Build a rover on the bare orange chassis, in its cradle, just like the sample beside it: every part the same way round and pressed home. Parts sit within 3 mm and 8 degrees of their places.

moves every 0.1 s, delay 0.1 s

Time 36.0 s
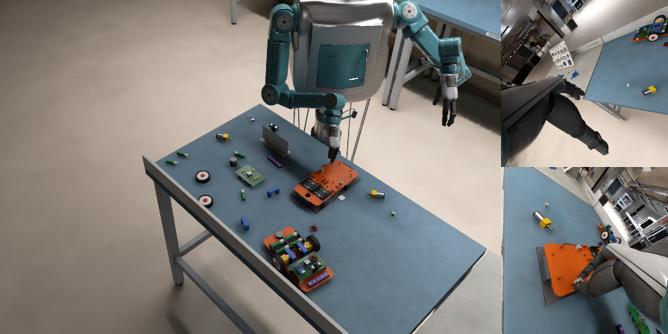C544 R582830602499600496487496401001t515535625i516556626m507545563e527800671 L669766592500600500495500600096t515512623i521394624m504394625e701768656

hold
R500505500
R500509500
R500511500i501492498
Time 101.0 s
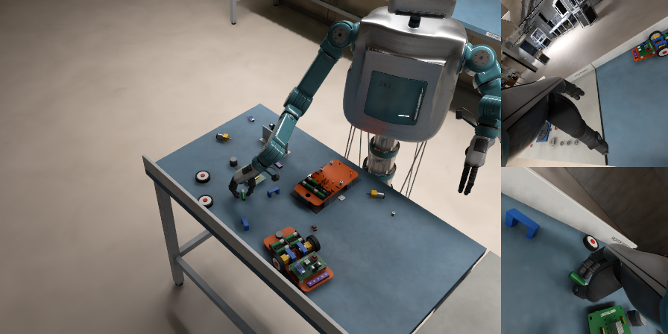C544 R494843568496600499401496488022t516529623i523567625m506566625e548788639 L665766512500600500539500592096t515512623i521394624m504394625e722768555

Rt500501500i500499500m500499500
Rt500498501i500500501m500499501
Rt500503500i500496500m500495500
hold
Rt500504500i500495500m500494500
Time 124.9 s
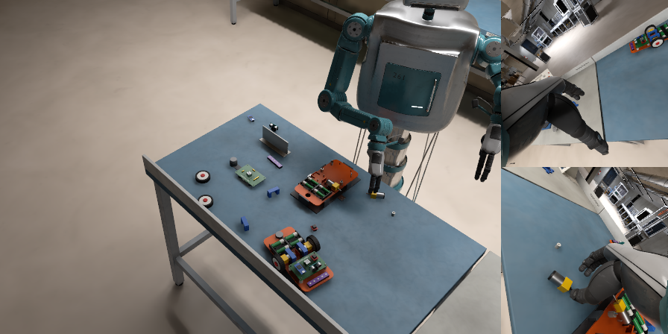C544 R617832567499600498477498403040t515520625i524574625m506574625e584798654 L681766525500600500538500592096t515512623i521394624m504394625e738768569

hold
hold
R503507500
R506515500
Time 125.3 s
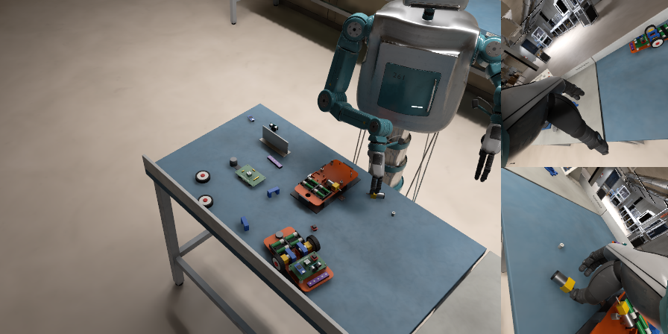C544 R617832567499600498479498402040t515520625i524574625m506574625e584798654 L681765525500600500538500592096t515512623i521394624m504394625e738768569

R506518500
R504518499t500502500i500498500m500497500
R502514500499500500500t500505499i500499500m500498499
R501509500t501511498i500496500m500495499
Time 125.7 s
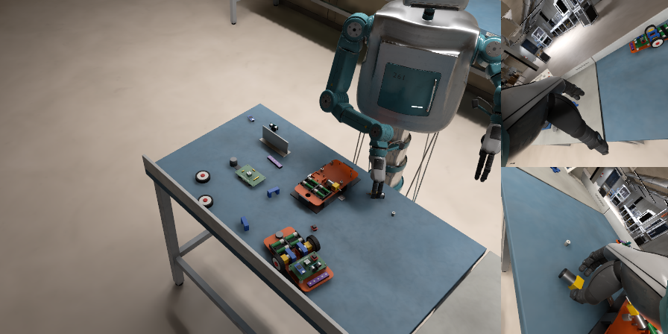C544 R619839567499600498479498402039t515520625i524574625m506574625e587799654 L681766525500600500538500592096t515512623i521394624m504394625e738768569

Rt500502500i500501500m500499500
R500501500t500506499i500497499m500497499
Rt499495501i500501500m500501500
Rt500502501i500497501m500496501
Rm500497501
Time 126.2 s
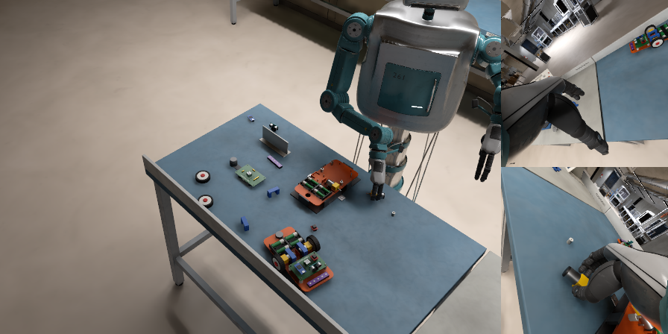C544 R620842567500600497479497402030t515526624i524571625m506570624e587799655 L681766525500600500538500592096t515512623i521394624m504394625e738768569

Rt500504500i500496500m500496500
Rt500505500i500494500m500495500
Rt500505500i500494500m500495500
Rt500499500i500495500m500498500
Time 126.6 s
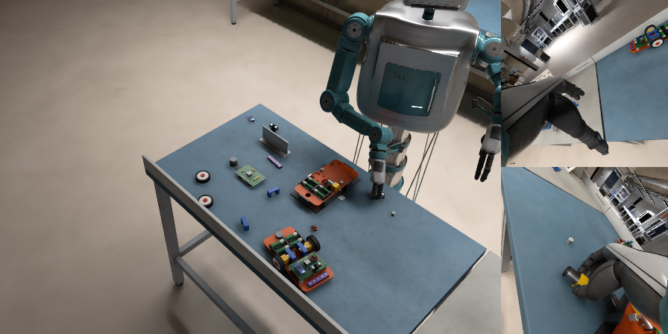C544 R620842567500600497479497402022t515529625i524566626m506566625e587799655 L681766525500600500538500592096t515512623i521394624m504394625e738768569

Rt500501500i500499500
Rt501513496i499494498m500494497
Rt502526491i499489496m500489495
Rt504534485i498485494m499485493
R500496500t503532486
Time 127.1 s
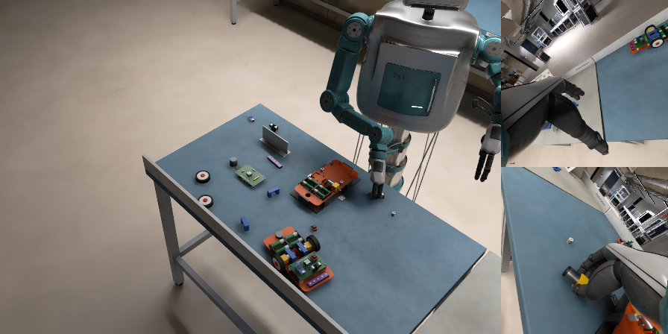C544 R620842567499600497479497402019t515530624i524564625m506564625e587799655 L681766525500600500538500592096t515512623i521394624m504394625e738768569

R500489500500501500500t503531487i497485495m499485494e497498496
R494480502500504500500
R485471505500508500500
R473469510500511500500
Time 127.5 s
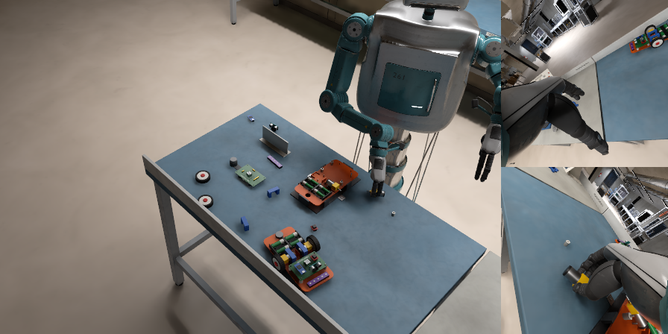C544 R619837567499600497476497403018t516532624i523564625m506564625e586798655 L681765525500600500538500592096t515512623i521394624m504394625e738768569

R461472514501513500500
R453477516501514500500
R450482517500515500500
R449486518500515500500e478496517
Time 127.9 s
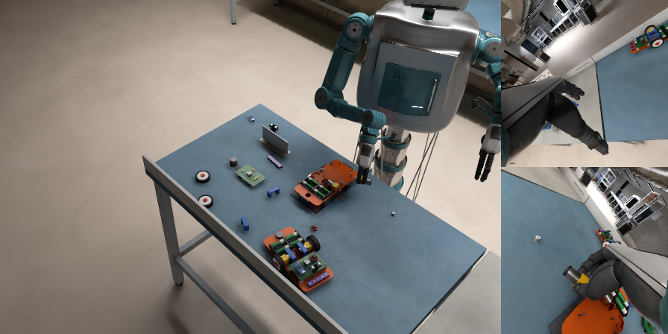C544 R604825573499600497459497409018t516532624i523564625m506564625e580798659 L681766525500600500538500592096t515512623i521394624m504394625e738768569

R448489518500515500500e477494517
R448493518500515501500
R448499518501514501500
R455506516501513500500
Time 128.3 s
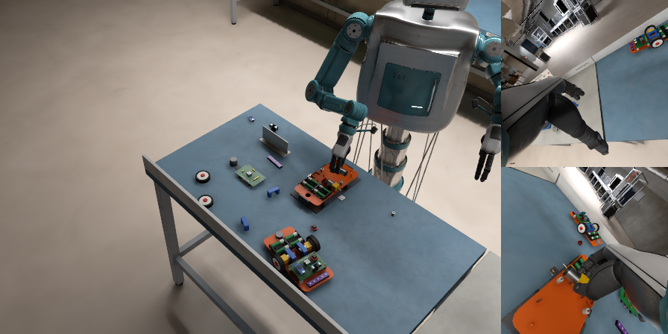C544 R581821581499600497440497420018t516532624i523564625m506564625e571796667 L681765525500600500538500592096t515512623i521394624m504394625e738768569

R466514512500511500500
R479518508500508501500
R490516503500505501500
R497511501
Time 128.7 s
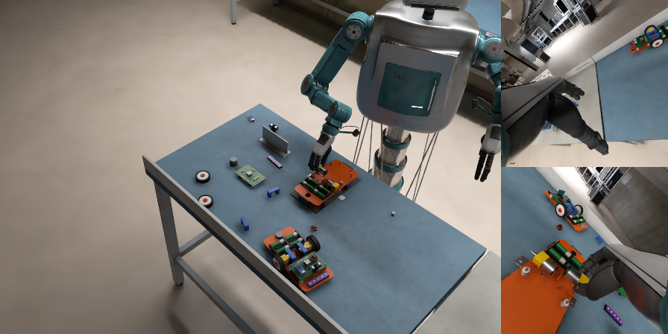C544 R566825586499600498428497431018t516532624i523564625m506564625e568795674 L681766525500600500538500592096t515512623i521394624m504394625e738768569

R500505500500501500500
hold
hold
hold
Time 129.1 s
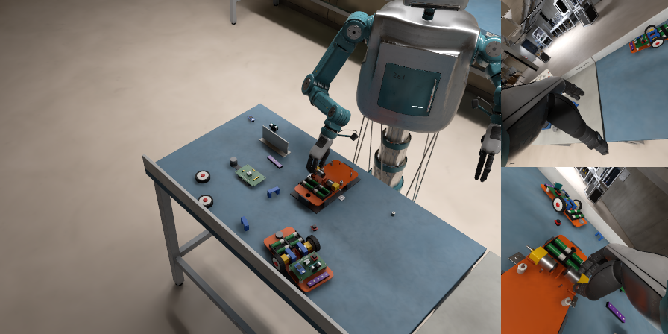C544 R565828586498600498426497433018t516532624i523564625m506564625e569795675 L681766525500600500538500592096t515512623i521394624m504394625e738768569

R500501501498498494500
R499503501496497488500
R497503502496497486500e489494513
R497503502496497487500
